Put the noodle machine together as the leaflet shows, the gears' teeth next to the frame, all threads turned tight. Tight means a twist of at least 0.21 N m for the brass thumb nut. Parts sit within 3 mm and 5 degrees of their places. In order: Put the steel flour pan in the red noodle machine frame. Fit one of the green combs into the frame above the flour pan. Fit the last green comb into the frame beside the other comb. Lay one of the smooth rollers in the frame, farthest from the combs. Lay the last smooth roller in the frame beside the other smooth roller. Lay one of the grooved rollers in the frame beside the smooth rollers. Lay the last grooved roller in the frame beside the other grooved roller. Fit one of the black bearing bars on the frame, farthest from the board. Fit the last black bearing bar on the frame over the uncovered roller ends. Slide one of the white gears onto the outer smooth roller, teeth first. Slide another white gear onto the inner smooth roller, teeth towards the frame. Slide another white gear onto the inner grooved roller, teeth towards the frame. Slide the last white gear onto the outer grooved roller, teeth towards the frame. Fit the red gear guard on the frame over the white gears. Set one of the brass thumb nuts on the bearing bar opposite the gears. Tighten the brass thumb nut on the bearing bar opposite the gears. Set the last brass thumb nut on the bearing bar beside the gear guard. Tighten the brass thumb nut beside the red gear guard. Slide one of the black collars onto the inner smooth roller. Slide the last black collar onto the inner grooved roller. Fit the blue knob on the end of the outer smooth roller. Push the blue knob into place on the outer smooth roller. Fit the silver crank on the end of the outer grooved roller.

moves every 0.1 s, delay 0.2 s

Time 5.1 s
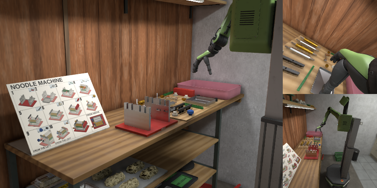C512 R594557675500600500430500571096t515488623i521606624m504606625r487607622e645445650

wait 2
Ri501500500r500489501
Ri502500500m501500500r500458494
Rm502500500r502437467
Rm502500500r503452448
Ri501500500
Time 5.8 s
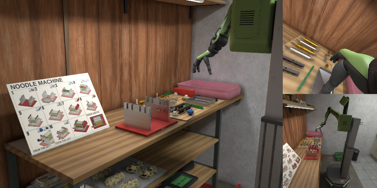C512 R594557675500600500430500571096t515488623i522605624m504606625r487588622e645445650

Rr501497481
Rr500499493
Rt500501500i500499500m500499500r500500495
R505499508500500501500t500509501i500488501m500491500r500501497
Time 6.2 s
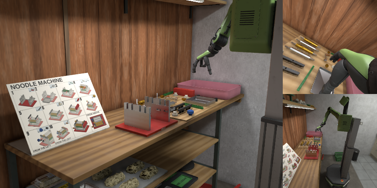C512 R594557675500600500430500571096t515488623i524605624m506606625r490539570e645445650

R513497520500500502500t500511501i500485501m500488500
R524496533500500504500t500514501i500487500m500488500
R535496541501500505500t500512500i500489500m500488500
R548499545501500507500t500512500i500488500m500488500
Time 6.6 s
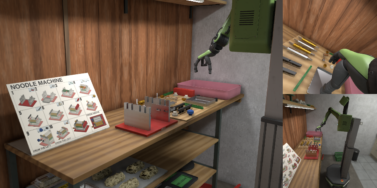C512 R596557679499600500430499571085t515496624i524594625m506598625r490540566e650446650

R560503546501500508500t500513500i500488500m500488500
R571509539502499509500t500512500i500488500m500488500
R576517528503499510500t500510500i500488500m500488500
R574526514503499511500t500509500i500488500m500488500
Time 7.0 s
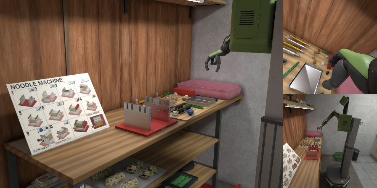C512 R618557700488599501430490571050t515514625i524577625m506581625r490540566e676458647

R566531502503499510500t500509500i500495500m500489500
R553531493504499508500t500509500i500496500m500495500
R542529488504499507500t500504500m500496500
R531525487503499506500i500499500m500499500
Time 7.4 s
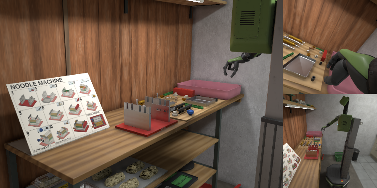C512 R648567704473596505432477569025t515525625i524565626m506566626r490540566e698481635

R523521488502500504500t501508498i499495499m500495498r500500499
R514514492501500503500t500501500i500499500m500499500r500500499
R505506496t500507498i500497499m500496499r500500499
Rt499498501i501502501m500501501r500500501
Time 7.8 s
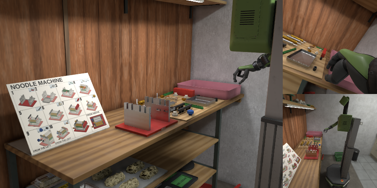C512 R660577699465593509433468567015t516532624i523561625m506562624r490540566e704496625

Ri500502500r500500501
hold
Rt500499500i500501500m500501500 B497500506
B489500520
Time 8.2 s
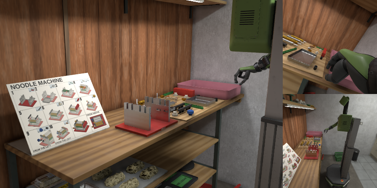C512 R660578699464593509433468567017t515531624i524563625m506562625r490540566e705498624

B480499539
R499498499 B472499554
B469498560
B469498558
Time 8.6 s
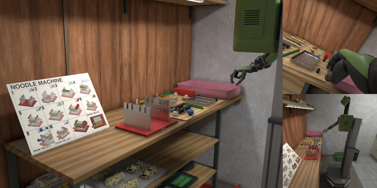C512 R654578698464593507430468564018t515530624i524563625m506563625r490540566e702498625

B474499549
B483499531
R500501501 B494500515
B500500514
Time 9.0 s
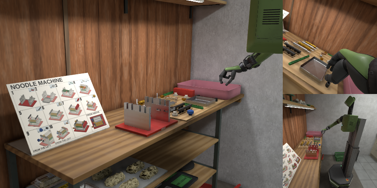C512 R634578692463593501420468550018t515530624i524563626m506563625r490540566e695498629

R499501501 B501500524
B500500535
B500500532
B500500517
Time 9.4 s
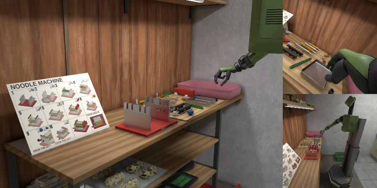C512 R624578691463593498417468545018t515530624i524563626m506563625r490540566e690498631

R501500500
hold
hold
hold
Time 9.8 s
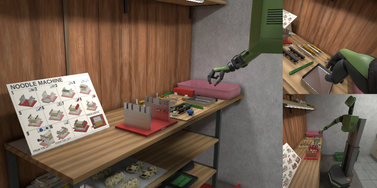C512 R616578690464593497415468541018t515530624i524563626m506563625r490540566e683498634

hold
hold
hold
hold
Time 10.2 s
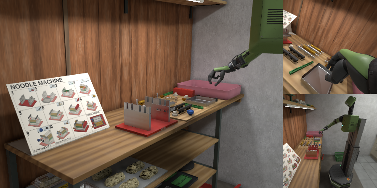C512 R617578690463593497415468542018t515530624i524563626m506563625r490540566e683498634

R499510497502503499500
R497521494504507498500
R496529492506510497500
R496530491506511497500
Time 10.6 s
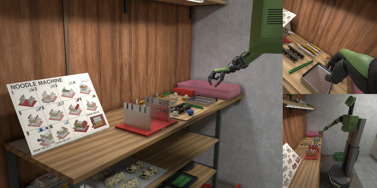C512 R616581690464593500416468544018t515530624i524563626m506563625r490540566e684499633

R495528491506511496500
R495524492505510496500
R496519494504508497500
R497515496503506497500
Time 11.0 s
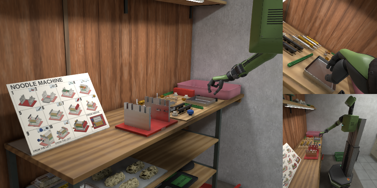C512 R615593686470595513422468554018t515530624i524563626m506563625r490540566e687509627

R498508497
R499503499
R500500500500500500500
hold
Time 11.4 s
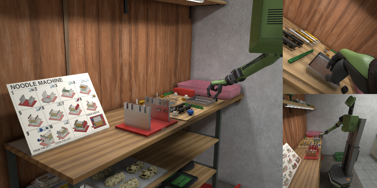C512 R614598685474595518425468558018t515530624i524563626m506563625r490540566e687516623

hold
R500507500501501501500
R500514500502501502500
R499519499503501503500
R499518499503501502500
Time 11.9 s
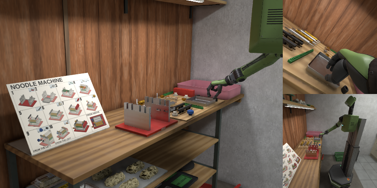C512 R614598685474595518425468558018t515530624i524563626m506563625r490540566e686518622

R500515499502501501500
R500511499501501501500
R500506499501500501500
hold
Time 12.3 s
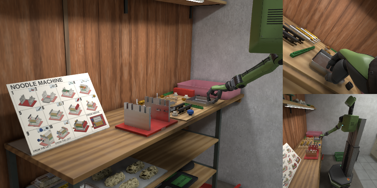C512 R614606685471593523427463558018t515530624i524563626m506563625r490540566e683527617

R500501500
Rt500503500i500495500m500496500
Rt500504500m500495500
Rt500504500i500494500m500495500
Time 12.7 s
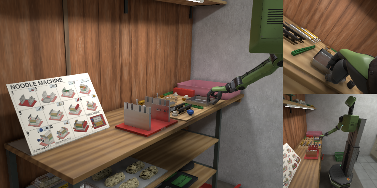C512 R614608685470593523428462558017t515531624i524563626m506563625r490540566e682529616

Rt500504500i500494500m500495500
Rt500503500i500494500m500495500
Rt500504501i500494500m500495500
Rt500504500m500495499
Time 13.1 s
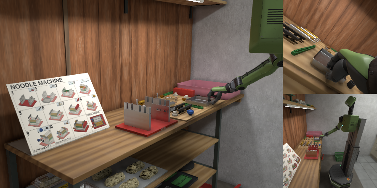C512 R614608685470593523428462558005t515536624i524556626m506556626r490540566e682529616

Rt500502499i499496498m500499499
Rt501508496i498494497m500497498r500500498
Rt502515494i498492496m500494496r500500497
Rt502516494i498492497r500500497
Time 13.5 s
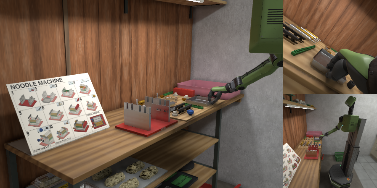C512 R614608685470593523428462558001t515537625i524552626m506553625r490540566e682529616

Rm499494497r500500497
Rr500500497
Rr500500497
Rr500500497
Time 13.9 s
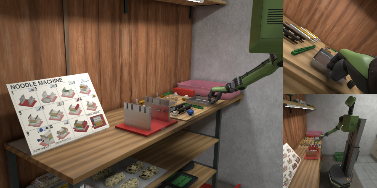C512 R614608685470593523428462558000t515539624i524552626m506553625r490540562e682529616

R500497500
R500485501498499498500r500501497
R501471502496499496500
R501458504494497495500
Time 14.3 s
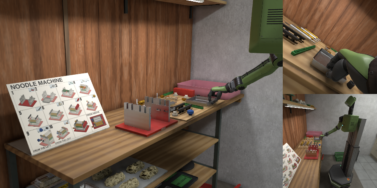C512 R614608685470593523428462558000t515539624i524552626m506553625r490540559e682528616

R500453505492495495500r500501499
R500459507491491498500
R502469509491488503500
R505477509493488508500
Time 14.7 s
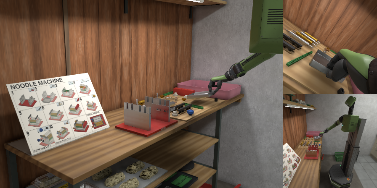C512 R615592686476596514423472557000t515539624i524552626m506554625r490542557e687508628

R507482507496489509500
R506485505499491508500
R504487503500494506500
R501492502500497504500
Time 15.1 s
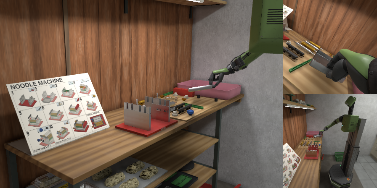C512 R616581689466594499416471545000t515539624i524552626m506554625r490542556e684498633

hold
hold
hold
R500500500
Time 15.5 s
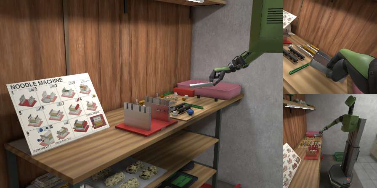C512 R617578690462593498416467542000t515539624i524552626m506554625r490542556e684499633

hold
hold
R485498496501500501500
R472496492502501501500
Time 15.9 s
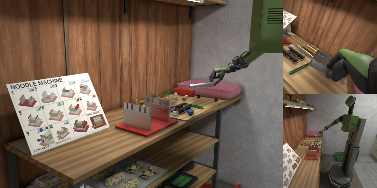C512 R617578690462593498416467542000t515539624i524552626m506554625r490542556e684499633

R467494490502502500500t504514495i497491496m500492496r500501499
R470493488
R472493486501501500500
R474493485502502501500
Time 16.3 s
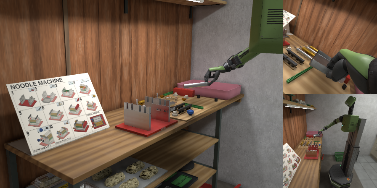C512 R606577687462593500416466543000t515539624i524552626m507554625r490543556e683498634

R473494480502502500500
R473496475502502500500
R477497476
R483497481501501500500
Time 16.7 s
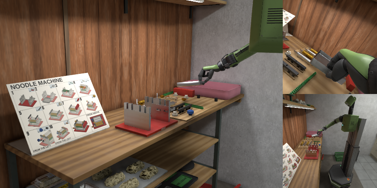C512 R595574679463593503417465544000t516539624i524553626m507553625r490543555e682497634

R486496484501501500500
R487496483501501501500
R487498474501502501500
R487500465502502500500
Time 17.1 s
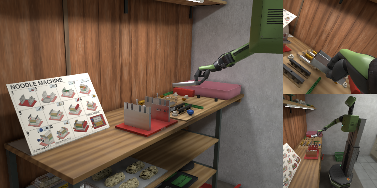C512 R588573671463593506418465545000t516539624i524553626m507553625r490543555e682498634

R487500460502502500500
R488499458502502500500
R491501450502501499500
R494504442503500499500
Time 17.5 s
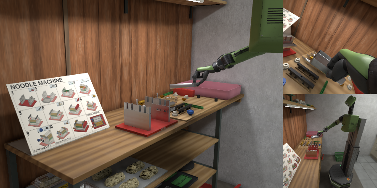C512 R583573659464593508419464547000t516539624i524553626m507553625r490543555e685505630

R496506443503499500500
R498507451502498500500
R499507463502498500500
R499507473501498500500
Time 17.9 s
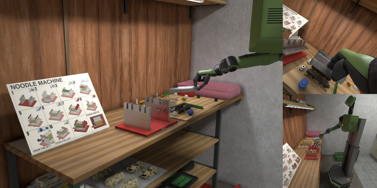C512 R580575634465593512419463546000t516539624i524553626m507553625r490543555e689521617

R499504486
R500501495
hold
Rt502514495i498492497
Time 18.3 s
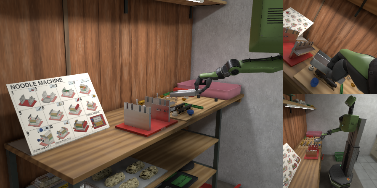C512 R580577625465593513418463544000t516539624i524553626m507553625r490543555e690532603

hold
B500500497
R499500500501500500500 B500500491
B500500482
